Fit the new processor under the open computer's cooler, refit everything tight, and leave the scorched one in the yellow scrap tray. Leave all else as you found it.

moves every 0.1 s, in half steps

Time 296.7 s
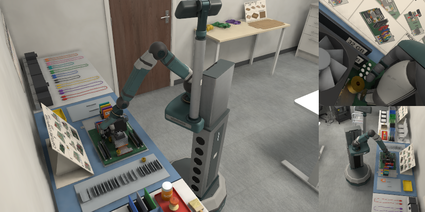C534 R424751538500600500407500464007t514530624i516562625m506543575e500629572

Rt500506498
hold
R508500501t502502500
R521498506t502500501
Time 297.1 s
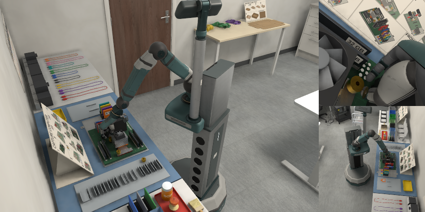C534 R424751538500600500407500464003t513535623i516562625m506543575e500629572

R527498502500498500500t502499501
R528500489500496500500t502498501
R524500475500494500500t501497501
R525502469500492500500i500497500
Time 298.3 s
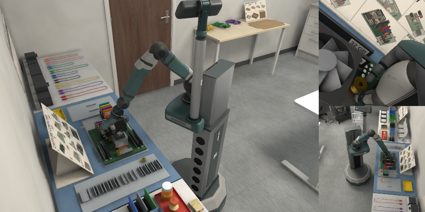C534 R425751538500600500407500463012t515526625i516561625m506544575e501628572

R523498507t497510498
R526500488500496500500t500503499
R522500474500494500500t501499500
R523502468500492500500
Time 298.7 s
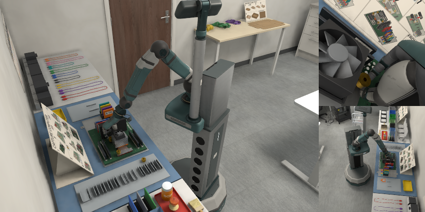C534 R429750537500600500408500461007t514533624i514567626m507543575e503627572

R513502471t501498501i501494499
R495502479501496498500i501491498
R479500494501500498500i501491498
R475500510500504500500
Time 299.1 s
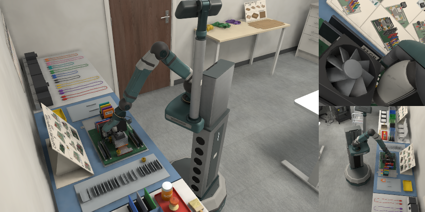C534 R428751533500600500409500459007t515530625i516561625m507543574e502628570

R476500525500508500500i500501500
R475500531500508500500t497505499
R487500529t494508498
R507498520499502502500t495511497
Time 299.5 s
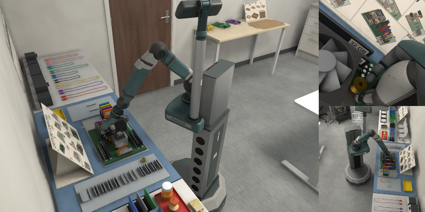C534 R425751538501600500407501463011t515526626i516561625m507543574e501628572

R522498504t498509497
R526500488500496500500t500503499
R524502477500492500500t501498501
R525502469500492500500
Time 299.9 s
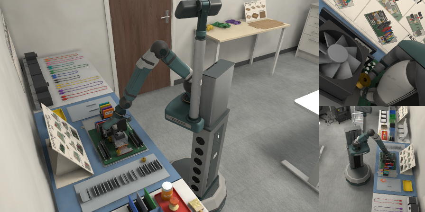C534 R429750537500600500408500461007t514534624i515567626m507543574e503627572

R513502471500494500500t502498501
R493502478t501499500i501491499
R479500494501500498500i501491499
R477500511501504498500i500496500
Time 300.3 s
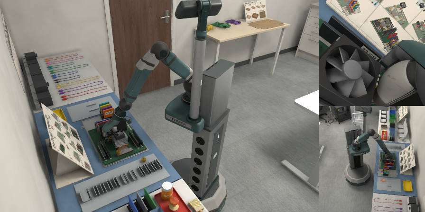C534 R428750533500600500409500459007t516530625i515561625m507543574e502628570

R476500525500506500500i500501500
R475500531499508502500t497504499
R487500529499506502500t494508499
R507498522t495511498
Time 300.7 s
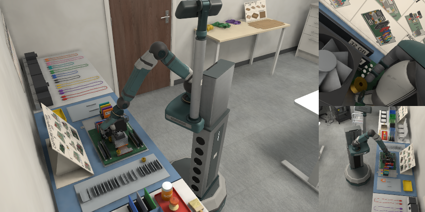C534 R425750538500600500407500463012t515526625i516561625m507543574e501628572

R521498506t498510498
R526498488500496500500t500503499
R524500475500492500500t501499500
R525502469501492498500t501497501
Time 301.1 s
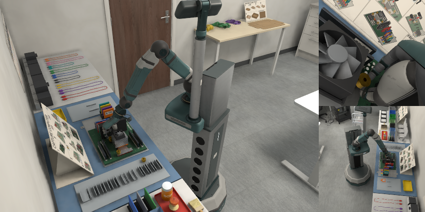C534 R429750537499600500408499461007t514534624i514568626m507543574e503627572

R513502471501494498500i501494499
R493502478i501491498
R479500494500500500500i501491498
R476500512500504500500
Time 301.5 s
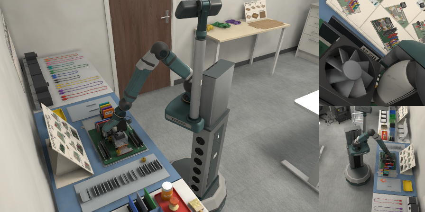C534 R429750533500600500409500459007t515531625i515562625m507543574e502628570

R476500525500506500500i500500501
R474500531500508500500t497504499i500502501
R485500529499506502500t495508498
R507498520t496511498i500501500
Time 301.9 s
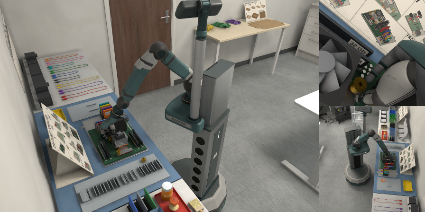C534 R425750538500600500407500463012t515526625i516561626m507543574e501628572

R524498505t498510498
R528498489500496500500t500503499
R524502477500492500500t501499500
R523502468501492498500t501497501
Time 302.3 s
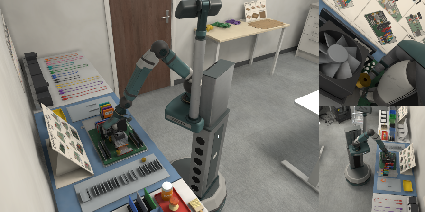C534 R429750537499600500408499461007t514534624i514568627m507543574e503627572

R513502471501494498500i501493499
R493502478i502491498
R479500494500500500500i501491498
R477500511500504500500
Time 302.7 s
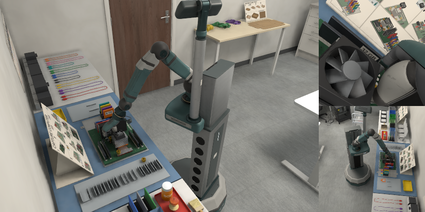C534 R428750533500600500409500459007t515530625i516561625m507543574e502628570

R476500525500506500500i500501500
R474500531500508500500t497504499
R485500529t494508498i499503501
R507498522t495511497
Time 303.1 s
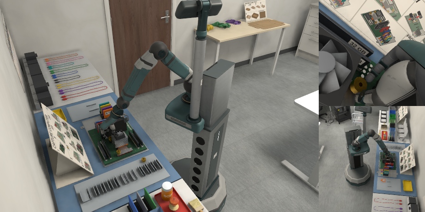C534 R425750538501600500407501463012t515526626i516562625m507543574e501628572

R524498505t498510497
R526498488500496500500t500503499
R524502477500494500500t501499501
R525504469500492500500t502497501i501497499
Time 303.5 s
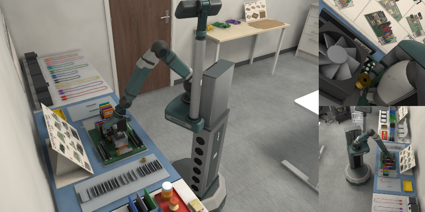C534 R429750537500600500408500461007t514534624i514568627m507543574e503627572

R513502471500494500500i501493498
R493500478i502490498
R479500494i501491498
R475500510500504500500
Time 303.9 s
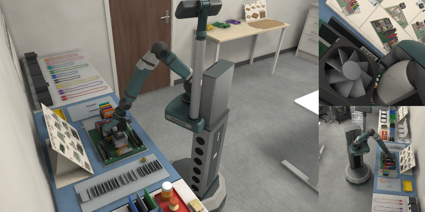C534 R428750533500600500409500459007t516530624i516561625m507543574e502628570

R476500525500508500500i500501500
R475502531500508500500t496504500
R478502526500506500500t493508499i499503501
R485500511t494511498
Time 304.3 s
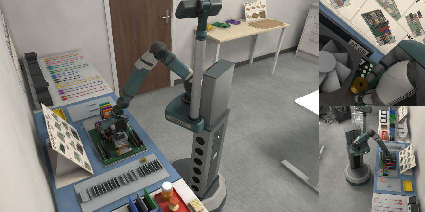C534 R424750538501600500407501463012t515525626i516561625m507543574e500628572

Rt497511498
Rt500508498
hold
R509500504t502502499
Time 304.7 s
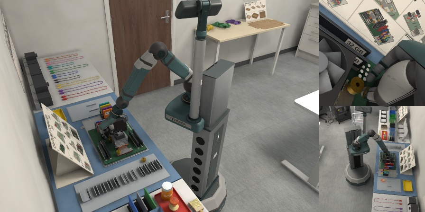C534 R424750538500600500407500464003t512535623i515563626m507543574e500629572

R522498508t502500500
R527498502500498500500t503499501
R526500486500496500500t503497501
R522502474500492500500t501496501
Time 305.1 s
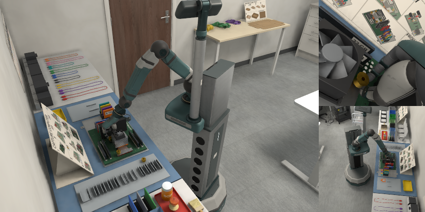C534 R428750538500600500407500462004t515535624i515565626m507543574e502627572

R524502471500492500500
R512502473500494500500t501498500i501494498
R493502478i501491498
R479500494t500499500i501491498
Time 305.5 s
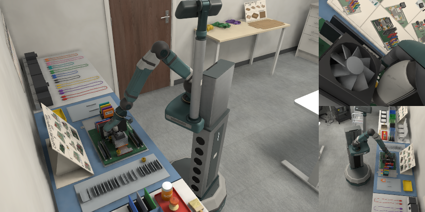C534 R430750533500600500409500459007t515532624i515564625m507543574e503627570

R474500512500504500500i501496499
R476498525500508500500t499501500i500501500
R475500531500508500500t496504499
R487500529500506500500t494508499
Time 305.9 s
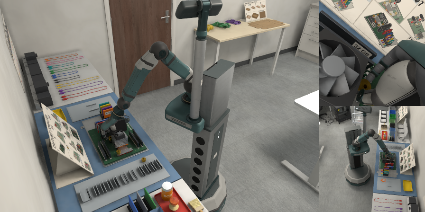C534 R426750536500600500408500462013t520524626i516561625m507543574e501628572

R507498520t495511498
R522498504t498510498
R526498488500496500500t500503499
R524502477500492500500t501499500
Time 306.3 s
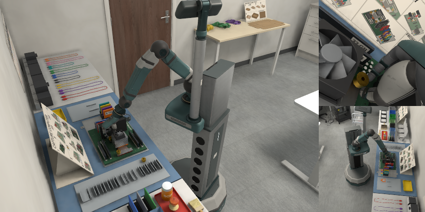C534 R428750538500600500407500463005t513535624i515565625m507543574e502627572

R525502469500492500500i500497500
R513502471500494500500t502498501
R493500478i501491499
R476500495i501492498
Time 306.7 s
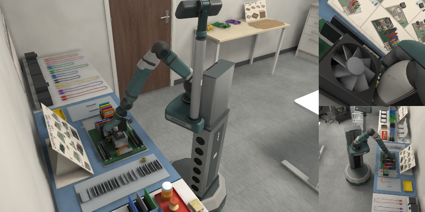C534 R430750533500600500409500459007t515532624i515565626m507543574e503627570

R474500512500504500500i500497499
R476500525500508500500i500501500
R475502531500508500500t496503499
R487502529500506500500t494507498i500502501
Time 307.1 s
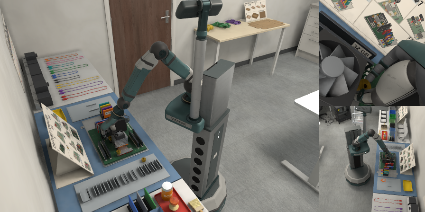C534 R425750537501600500407501462013t517524626i516561625m507543574e501628572

R507500520t496510497
R524498505499498502500t499508498i500501500
R526498488499496502500t500502500
R524502477500494500500t501499501
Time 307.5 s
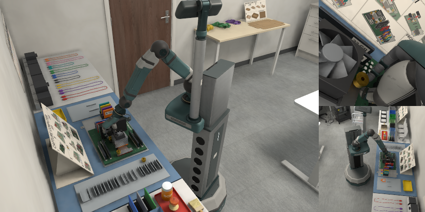C534 R428750539500600500407500463004t514534623i515563626m507543574e502627572

R524504471501492498500t501497501
R512504473t502498500i501494499
R493504480t501499500i501492498
R476504495i500493499
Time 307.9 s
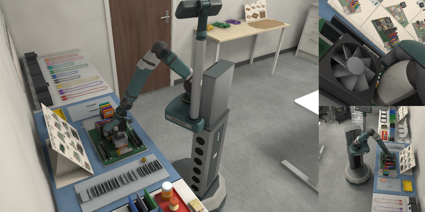C534 R430750533500600500409500459007t515531624i516563625m507543574e503627570

R474502514500504500500i500498500
R487500518i499501500
R501500513t497505499i500502500
R507500505t496507499
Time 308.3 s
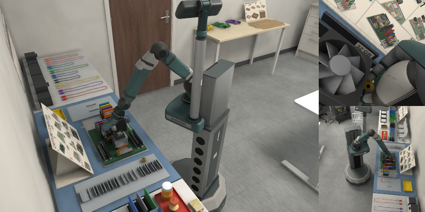C534 R427750535500600500408500461012t518526625i515561625m507543574e502628571

R504496501t497508498
R501490503
R499484502t498507499i500498500
R500478500
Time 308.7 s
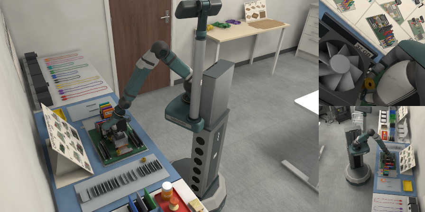C534 R428749535500600500408500461009t514530624i515565626m507543574e503627571

R500476500t499506499i500496500
R500480500i500495499
R500488500t501505499i500494499
Rt502505498i501493498
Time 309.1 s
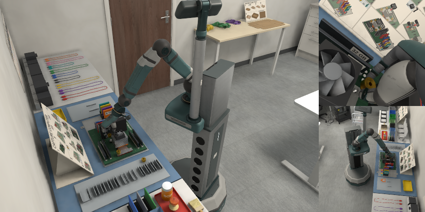C534 R428745535500600500408500461008t513531625i515566626m507543574e505625572

Ri501493498
Ri501492498
hold
R500496500t501504499
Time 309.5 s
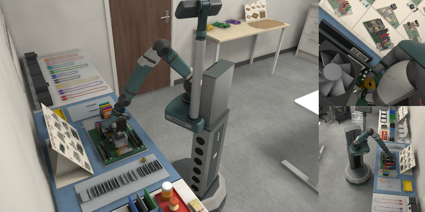C534 R428745535500600500408500461009t514530624i515565626m507543574e505625572

R500472500t501507499i501492498m500500498
R503442499t501509498i501490497m500500497
R509414493500498500500m500500497
R520406480500494500500m500500497
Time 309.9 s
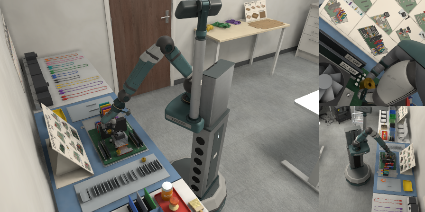C534 R428735535500600500408500460009t515530625i515563626m507543572e511620575

R545436453500486500500m500500497
R570474428500480500500
R579502414501476498500i501492498m500500497
R577512409501476498500
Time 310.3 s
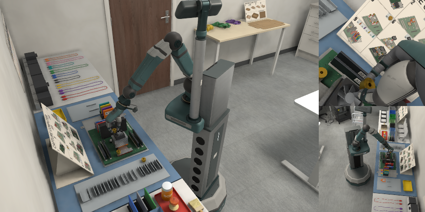C534 R438727525500600500413500451009t515530625i515563626m507543569e520616574

R564530404500476500500m500500497
R549546399498478499500
R537560396498480499500m500500497
R534566399500480500500
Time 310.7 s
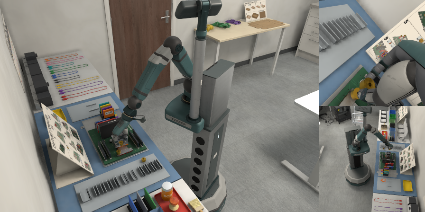C534 R450735503500600500423500436009t515530625i515564626m507544566e518620564

R531568401500482500500
R528570408498484499500m500501498
R521572433497490501500
R513568464497494501500
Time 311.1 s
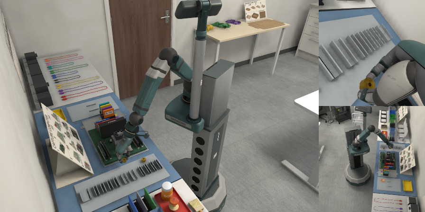C534 R455749486500600501431501428009t515530625i515564626m507544563e513630551

R508552486
R504534495
R501516498500500500500
hold
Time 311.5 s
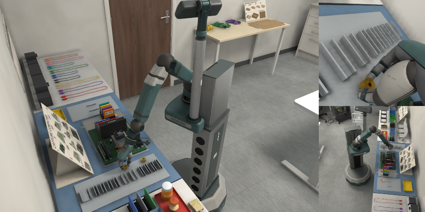C534 R456757484500600500431500427009t515530625i515564626m507545563e510635547

hold
Rt500507498i501493498
Rt500502500i500498500
Rt500499500i500501500
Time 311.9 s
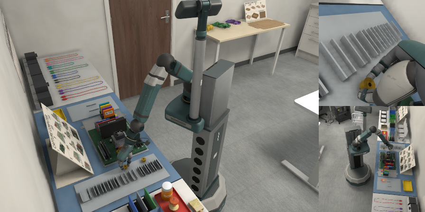C534 R456757484500600500431500427010t515530625i515564626m507545563e510635547

Rt500497500i500503500
Rt500495500i500505500
Rt500494500i500506500m500501504
Rt501496500i500504500m500499506
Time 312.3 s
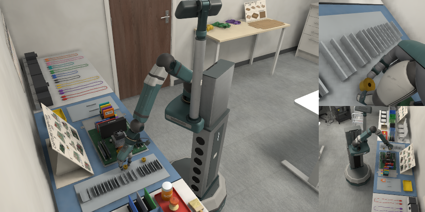C534 R456757484500600500431500427017t514525625i515569626m507545563e510635547

Rt501499500m499500506
Rm499500506
Ri500499500m500500502
Rm500500502
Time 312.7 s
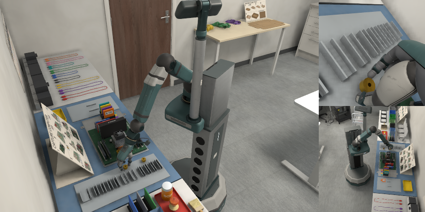C534 R456757484500600500431500427019t515524625i515571626m506544571e510635547

R500490500m500500502
R500476500
R502458501m500500502
R502450501m500500502
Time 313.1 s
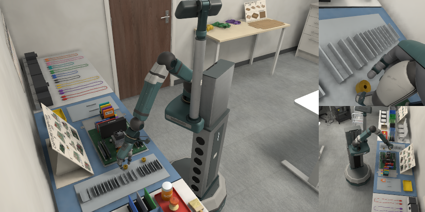C534 R456753484500600500431500427018t515524625i515570626m506544572e512632549

R502464501
R500486500
hold
hold
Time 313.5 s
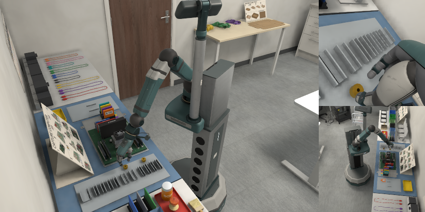C534 R456748484500600500431500427018t515524625i515570626m506544574e513630551

R490494520500504500500t500506500i500493500
R480486542500508500500
R468480563500514500500t500506500i500493500
R464480574500516500500t500505499i500494499
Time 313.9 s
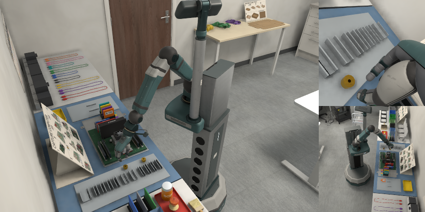C534 R453746491500600500428500431010t515529625i515564626m506544574e513627555

R464496574500516500500t500502500i500499500
R468514563500514500500
R479530539i500501500
R489534517
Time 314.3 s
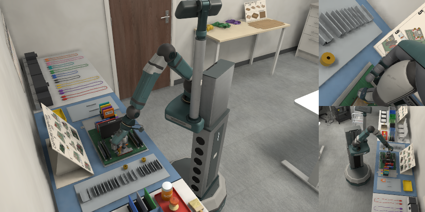C534 R447748503500600500421500438007t515531625i515562626m506544574e510627559

R494524504
R492508499
R485500507500502500500
R477500517500506500500
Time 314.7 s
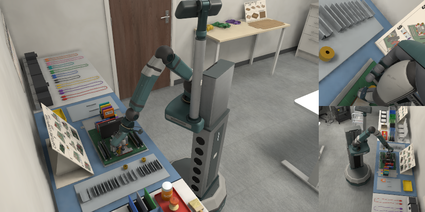C534 R445751504500600500421500439007t516531625i516562626m506544574e508629558

R472502524500508500500
R469502525500508500500t495502499
R476500519t492506498
Rt491511497
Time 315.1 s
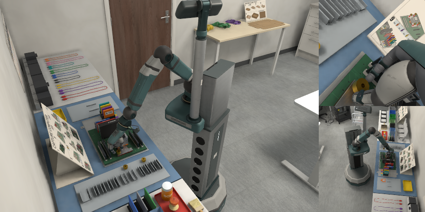C534 R440751508501600500418501442015t517523626i516562626m506544574e506629560

Rt495513497
Rt498511497
R499498497t501510498
hold
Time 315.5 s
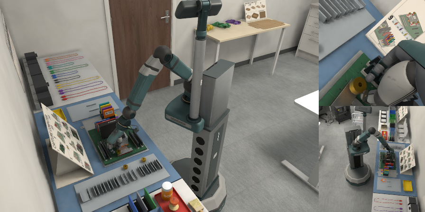C534 R440751509500600500418501442006t510531624i516562626m506544574e506629560

R504498500t504507499
R514496508
R524496509499498502500t506504500
R529498498499496502500t507501500
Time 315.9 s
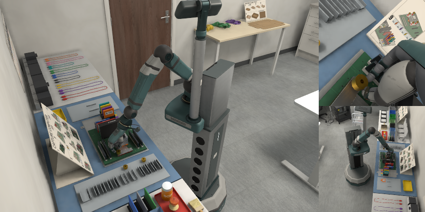C534 R442751510500600500419500442001t511537623i515562626m506544574e507628561

R532500484500494500500
R533502474501492498500t506499500
R526502471t505500500i501493498
R505500474500496500500t502499501i501491498
